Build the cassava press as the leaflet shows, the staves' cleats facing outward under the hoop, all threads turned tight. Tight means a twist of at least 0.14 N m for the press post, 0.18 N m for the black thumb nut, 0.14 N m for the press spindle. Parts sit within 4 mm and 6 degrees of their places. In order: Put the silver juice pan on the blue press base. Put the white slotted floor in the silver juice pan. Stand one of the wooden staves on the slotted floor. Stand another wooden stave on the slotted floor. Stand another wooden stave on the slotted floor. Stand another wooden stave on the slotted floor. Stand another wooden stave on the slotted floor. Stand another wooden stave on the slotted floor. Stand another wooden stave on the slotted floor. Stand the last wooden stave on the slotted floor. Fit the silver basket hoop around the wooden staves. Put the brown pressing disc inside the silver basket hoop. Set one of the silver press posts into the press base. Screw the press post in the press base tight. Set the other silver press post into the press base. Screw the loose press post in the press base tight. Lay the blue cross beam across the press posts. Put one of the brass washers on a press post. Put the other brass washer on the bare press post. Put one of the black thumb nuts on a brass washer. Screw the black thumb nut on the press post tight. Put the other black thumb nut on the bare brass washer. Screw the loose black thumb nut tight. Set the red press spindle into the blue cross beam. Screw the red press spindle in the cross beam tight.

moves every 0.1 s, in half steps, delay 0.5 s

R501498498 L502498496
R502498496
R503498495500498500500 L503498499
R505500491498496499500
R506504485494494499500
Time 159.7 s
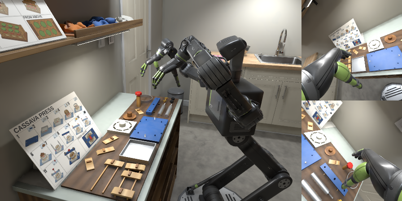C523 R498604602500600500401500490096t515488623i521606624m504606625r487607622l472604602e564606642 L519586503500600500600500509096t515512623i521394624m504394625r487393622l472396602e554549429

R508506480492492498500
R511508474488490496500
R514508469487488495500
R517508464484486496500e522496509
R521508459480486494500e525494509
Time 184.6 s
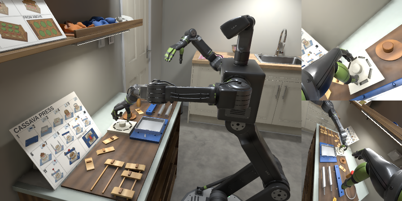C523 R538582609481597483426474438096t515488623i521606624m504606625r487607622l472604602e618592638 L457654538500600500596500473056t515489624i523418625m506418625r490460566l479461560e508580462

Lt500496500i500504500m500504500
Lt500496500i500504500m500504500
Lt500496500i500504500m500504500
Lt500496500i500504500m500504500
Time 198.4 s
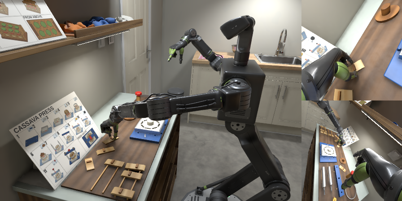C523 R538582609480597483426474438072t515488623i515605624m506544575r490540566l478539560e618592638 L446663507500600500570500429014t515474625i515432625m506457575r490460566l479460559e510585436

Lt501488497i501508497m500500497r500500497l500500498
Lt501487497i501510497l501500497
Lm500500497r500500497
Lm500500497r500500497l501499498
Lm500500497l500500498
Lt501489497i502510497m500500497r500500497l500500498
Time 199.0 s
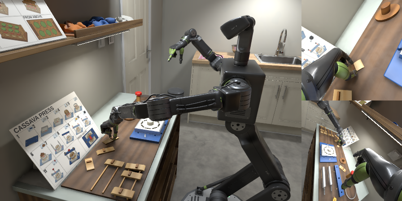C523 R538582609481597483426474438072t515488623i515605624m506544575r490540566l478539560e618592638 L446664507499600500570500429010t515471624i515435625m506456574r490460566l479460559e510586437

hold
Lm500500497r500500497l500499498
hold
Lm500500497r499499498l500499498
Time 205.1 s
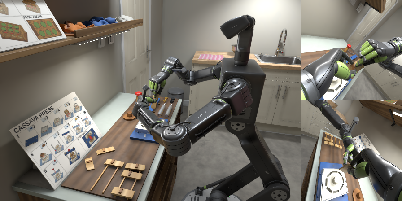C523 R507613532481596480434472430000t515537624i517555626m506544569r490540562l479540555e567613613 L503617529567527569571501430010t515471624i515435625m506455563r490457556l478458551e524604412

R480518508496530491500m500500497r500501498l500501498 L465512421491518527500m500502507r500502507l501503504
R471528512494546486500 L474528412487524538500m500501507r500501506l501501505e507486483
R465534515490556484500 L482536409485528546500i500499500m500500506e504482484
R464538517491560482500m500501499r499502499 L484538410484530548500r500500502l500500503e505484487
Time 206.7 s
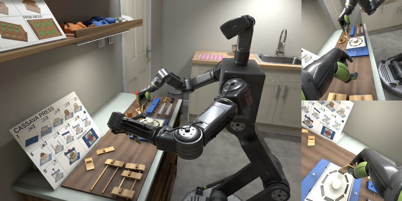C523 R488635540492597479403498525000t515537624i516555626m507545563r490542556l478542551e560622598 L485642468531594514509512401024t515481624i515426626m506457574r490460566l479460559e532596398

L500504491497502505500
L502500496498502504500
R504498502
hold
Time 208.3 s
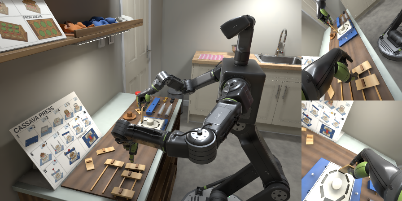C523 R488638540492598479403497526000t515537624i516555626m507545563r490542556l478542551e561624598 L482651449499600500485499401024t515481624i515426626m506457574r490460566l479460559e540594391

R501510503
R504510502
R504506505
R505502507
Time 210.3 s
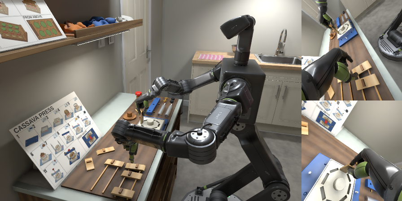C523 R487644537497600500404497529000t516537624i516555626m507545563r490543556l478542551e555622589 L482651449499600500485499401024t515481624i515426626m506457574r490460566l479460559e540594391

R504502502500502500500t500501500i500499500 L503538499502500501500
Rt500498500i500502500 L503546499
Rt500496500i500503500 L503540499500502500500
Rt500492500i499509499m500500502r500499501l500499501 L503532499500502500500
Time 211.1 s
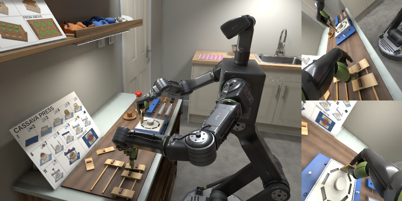C523 R487645537495600501405495530000t515535624i516557626m507545563r490543556l478542551e555622589 L482659449499600500485500401024t515481624i515426626m506457574r490460566l479460559e540596392

R502452501m500500503r500500503l500500502e480468503 Lt500499500i500502500
R502470501m500500502r500500502l500500502e486474506 Lt500495499i500506499m500500499r500500499e496494500
Rm500500502r500500502e494488503 Lt501490498i501510497m500500497r500500497l500500498
Rm500500502r500500502 Lt501489498i502512497l501500497
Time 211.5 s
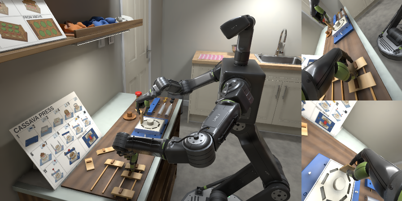C523 R487642537495600501405495530009t515530624i515564626m507543566r490541559l478540554e555622589 L482664449499600500484500401019t515477624i515429626m506457574r490460566l479460559e540598393

Rm500500502r500500502l500500502 Lm500500497r500500497
Rm500500502 Lt501487497i502512497m500500497r500500497l501499498
Rm500500502 Li501512497m500500497l500500498
R504498502500498500500 Lm500500497r500500497l500500498
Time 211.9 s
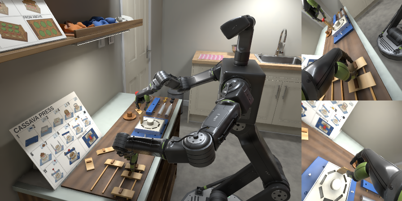C523 R487635537495600501404495529012t515528624i515566625m507543570r490541563l478539557e552617590 L482664449499600500484500401017t515476624i515431626m506457573r490460566l479460559e539598393

R506492501502484501500m499501501
R512486499504468500500 Lm500500497r499500497l500499498
R514478499507452499500
R517474498509442500500m500500501
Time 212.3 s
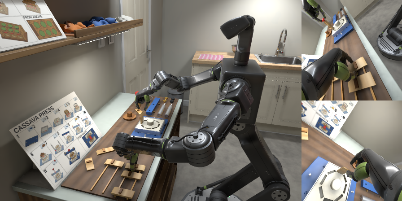C523 R487635537495600501404495529012t515528624i515567625m507543573r490541565l478539560e551616590 L482664449499600500484500401016t515476624i516432625m507457569r491460562l479460556e539598393

R518474500511436501500 Lm500499498r500499498l500499498
R519474499509436500500
R517474498509436500500
R517472498509436500500 L502494501m500499499r500498499
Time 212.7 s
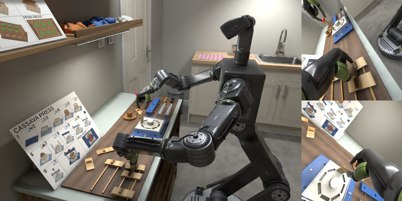C523 R488633536495600502401495513012t515528624i516567625m506543574r490541566l478539560e552616592 L482665449499600500484500401016t515476624i515432625m507457566r490460559l479460553e539598393

R519474499509436500500 L502480501
R518474500509436500500 L503462506499500497500
R518474500511436501500 L508452527500496487500
R518474500512436499500 L512448554501492476500
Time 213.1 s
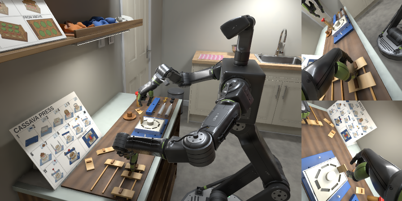C523 R491628536493600507406496466012t515528624i516567625m506543574r490541566l478539560e555612600 L482664449499600500484500401017t515476624i515432625m507456564r490459557l478458551e539598393

R518474500510436498500 L516450576502490467500
R518474500509436500500 L519454589503490461500
R519474499509436500500 L520456594503490456500
R519474499511436501500 L522456595503488456500e451508558
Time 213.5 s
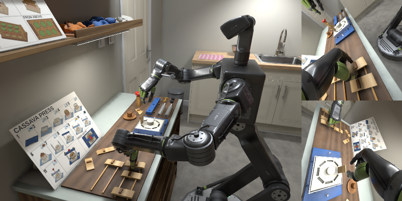C523 R494623535489599510432499426012t515528624i516567625m506543574r490541566l478539560e556607605 L482660450501600500485500401017t515476624i515432625m507455563r490457556l478458551e539597392

R519476499511436501500 L520458594503488456500e456504558
R519474499512436499500 L520458594503488456500
R519474499512436499500 L523460594502488458500
R519474499512436499500 L523458594502488458500
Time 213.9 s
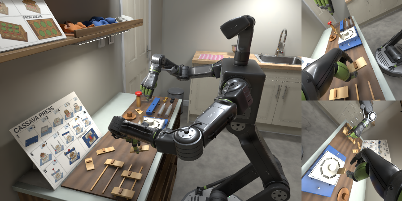C523 R498617535484598510474506404012t515528624i516567625m506543574r490541566l478539560e554602605 L486649466527596503493505400017t515476624i515432625m507455563r490457556l478458551e532597399

R518476500509438500500e480458478 L523460594503488456500
R519474499509436500500e484438487 L524460596503488456500
R520474501511436501500e484420487 L525460594503488456500
R520474501512436499500 L525460594503488456500
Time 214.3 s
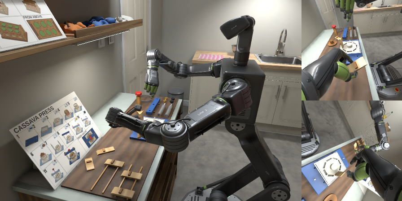C523 R501612535479597509521514403012t515528624i516567625m506543574r490541566l478539560e549596601 L491640487556582508503507400017t515476624i515432625m507455563r490457556l478458551e522599411

R518472500512438499500 L525462594502488458500
R516476499511436501500e495414479 L525466590503488461500
R516476499511436501500e507388488 L518472564502490470500
R517472502509438500500e506408476 L514480539501494480500e502518526
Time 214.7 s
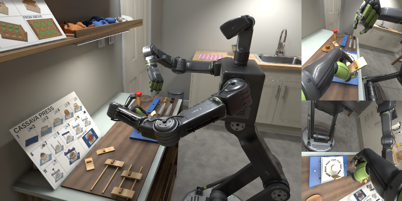C523 R504607534475597505563520425012t515528624i516567625m506543574r490541566l478539560e545587596 L497631507579560515514506401017t515476624i515432625m507455563r490457556l478458551e517602424

R519474499510436498500e503430468 L509488521500496491500
R517476498511438501500e506432467 L506496510500498496500
R513488498509446500500e509444471 L502496505
R505502498507458499500e507460474 L503498504
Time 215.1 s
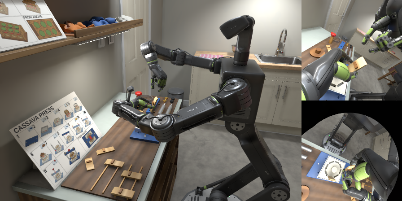C523 R508601534474596500592525470012t515528624i516567625m506543574r490541566l478539560e543566591 L502622528592531523524501403017t515476624i515432625m507455563r490457556l478458551e514607438

R500516500504474500500
R496522498
R497522501
R500512500
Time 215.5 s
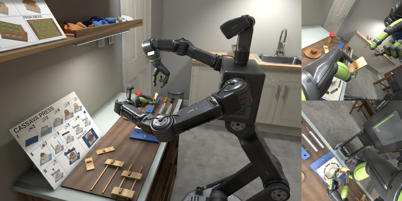C523 R511597533475597495596525511012t515528624i516567625m506543574r490541566l478539560e544554587 L503621531593526525526500403017t515476624i515432625m507455563r490457556l478458551e515608439

R502504501
hold
hold
hold
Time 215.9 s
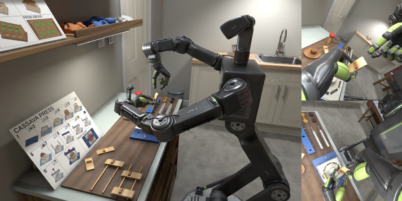C523 R510601533476597494593524527012t515528624i516567625m506543574r490541566l478539560e545550583 L503620531593527525526500403017t515476624i515432625m507455563r490457556l478458551e514608440

R498520499t500502500
R495540497499498502500t500506499i500496499m500500499r500500499l501500499e491518495
R493548496t500501500i499500500m500501500r500499500l501500500e491520495
R493540496t500504499i500496499m500500499r500500499l501500499e493520496
R496528498t500502501i500499501m500500501r500500501l500500501
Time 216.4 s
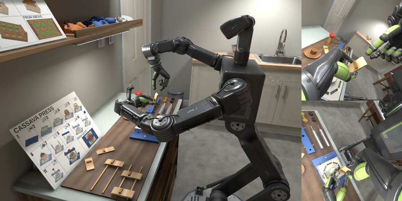C523 R510602533476597494593524526012t515528624i516567625m506543574r490541566l478539560e544551583 L503620531593527525526500403017t515476624i515432625m507455563r490457556l478458551e514608440

R500512500i500498501r500500501
Rt500503501i500498501
R502498501t500505500i500495500
Rt499506500i500494500
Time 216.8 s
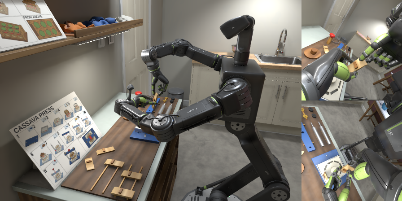C523 R508611532476597493593525527009t515531624i515566625m506543574r490540565l479539559e543554583 L503620531593527525526500403017t515476624i515432625m507455563r490457556l478458551e514608440

Rt500506500i501494500
Rt500505500i501494500
Rt500503499i500497499
Rt501507497i501493497m500500499r500500499l500500499
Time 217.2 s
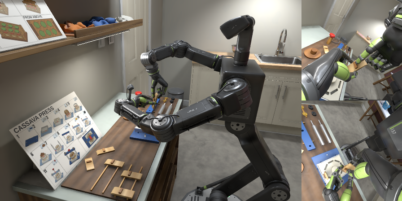C523 R508613532476597493593525527004t515534625i515563626m506543574r490540566l479539560e542556583 L503620531593527525526500403017t515476624i515432625m507455563r490457556l478458551e514609440

Rt501511496i502489496m500500497r500500497l500500497
Rt501513495i502488496l501500497 Lt500491498i501509498
Rm500500497r500500497 Lt500497499i501503499
Rm500500497r500500497l501501497 Lt500501500i500499500
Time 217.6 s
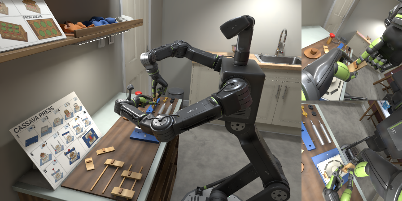C523 R507613532476597493593525527000t515538625i516558626m506543575r490540566l479539560e542556582 L503621531593527525526500403017t515476624i515432625m507455563r490457556l478458551e514609440

Rm500500497 Lt500503500i500497500
Rm500500497r500500497 L498496499t500505500i500495500
Rm500500497r500500497l500500498 L479490493t500505500i500495500m500501505r500500503l500502504
R504498502498502499500 L456486486499498502500t500499500i500501500m500502511r500503510l501503509
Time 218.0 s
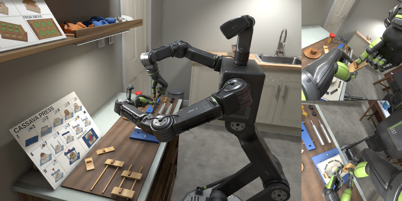C523 R507613532476597493593525527000t515539624i516557626m506543572r490540564l479539557e542556582 L503620531593527525526500403017t515476624i515432625m507455563r490457556l478458551e514609440

R499502506495516497500m500500497r500501497l500500498 L438494467488488505500t501492499i501507499r500502509l501502507
R495508509491532495500 L432504449479476509500t500495500i500504500l501500505
R493514512486548493500m500500497l500501498 L432514432469466515500t500496500i500503500l500500501
R493516514484558492500e508522536 L437522426463460519500t499502500i499498500r500500501e508460425
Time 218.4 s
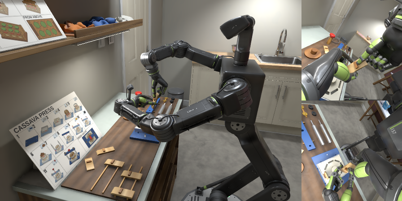C523 R507613532476597493593525527000t515540624i516557626m506544569r490540560l479540555e542556582 L502620531593527525526500403023t515480624i515427625m507455563r490457556l478458551e514608440

R492516519482562491500m500501498r499501499e512522542 L440526425461458518500t500501500i500499500e511458427
R492518520482564491500e514526546 L442526426463458519500i500499500
R488522523481564490500e519534550 L441526428462458521500
R487524525482564491500r500502499l500501500e521530550 L440526430460458520500
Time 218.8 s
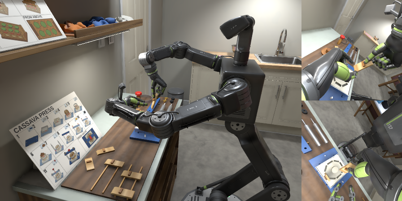C523 R506615533477597493597523511000t515540624i516557626m506544565r490541557l479540552e542558584 L488621523588534533537492408016t515475624i515431625m507457573r490459565l479461559e513604439

R486528527482564491500e525534552 L440526430460456520500
R481534531482562491500e529538552 L441526428460456520500
R476548542483556493500e526540545 L442526429460458520500
R470558548487548495500e519540533 L440528430460458520500
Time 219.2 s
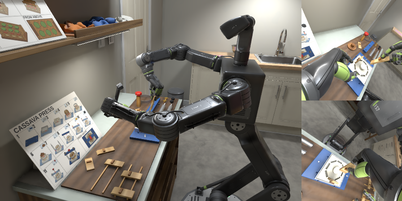C523 R504619536481598491592515463000t515540624i516557626m506545563r490542556l478541551e545563594 L474627507570556545565476428018t515476624i515430625m507457574r490460566l479461559e516596423

R481552533493528496500 L438528433460458520500
R495540513 L439532432460458520500
R502520501499500502500 L439526432460458520500
R503512499 L441530433460456520500
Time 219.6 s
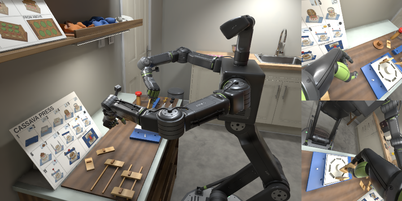C523 R500626542483598487565502424000t515540624i516557626m506545563r490543556l478542551e550570605 L459635491546577544587470462018t515476624i515430625m507457574r490460566l479461559e519588414

L440530434460456520500
R502502501 L442528438461460518500
L458520455470470514500e481502544
L475514474481480510500
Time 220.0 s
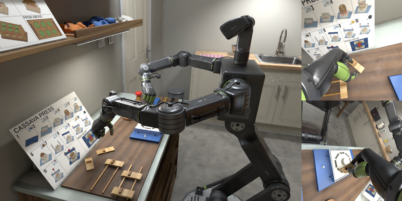C523 R496637547483598486551496414000t515540624i516557626m506545563r490543556l478542551e553578609 L443643474519594527598479503018t515476624i515430625m507457574r490460566l479461559e518582413

L489506487490490506500
L497504494495494502500
R504498502t502511496
L502498501
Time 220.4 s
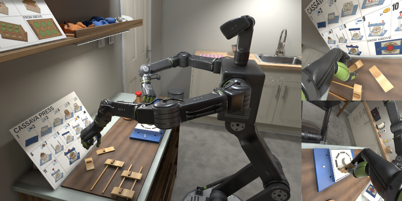C523 R496639547483597486551497414000t515540624i516557626m506545563r490543556l478542551e553578609 L431648461504600507595494532018t515476624i515430625m507457574r490460566l479461559e515582419

hold
hold
R502500501496502498500
R502502501492504494500
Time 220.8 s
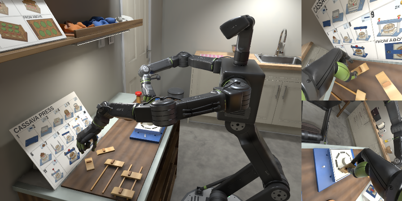C523 R496639547483597486551497414000t515540624i516557626m506545563r490543556l478542551e553578609 L427650457500600500592500539018t515476624i515430625m507457574r490460566l479461559e513583424

R502506501492504494500
R503506499495502497500
R502506501 L503498499
R504508502
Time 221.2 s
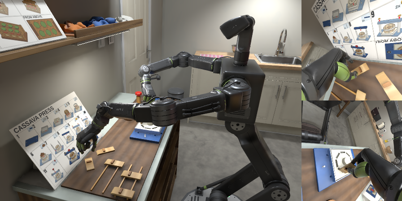C523 R496639547483597486551496414000t515539624i516557626m506545563r490543556l478542551e553578609 L427650457500600500592500539018t515476624i515430625m507457574r490460566l479461559e513583424

R504510500
R506506501
R507502504
R504500502503500495500
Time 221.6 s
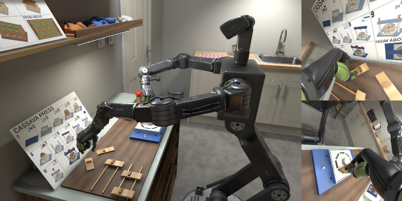C523 R496640547486597481549491413000t515539624i516557626m506545563r490543556l478542551e553581609 L427650458500600500592500539018t515476624i515430625m507457574r490460566l479461559e513583424

R497502496506500489500
R490502493507500486500
R490502493509500487500
R492502494509500487500
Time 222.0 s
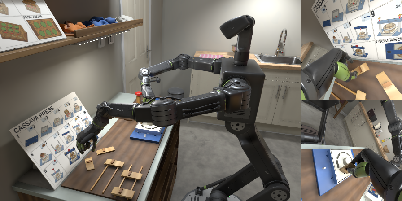C523 R497642547486597481549491413000t515539624i516557626m506545563r490543556l478542551e553582609 L427650457500600500592500539018t515476624i515430625m507457574r490460566l479461559e513583424

R493502496508500489500 L504496502
R493504496507500488500
R494504495507500488500
R497506494507500495500
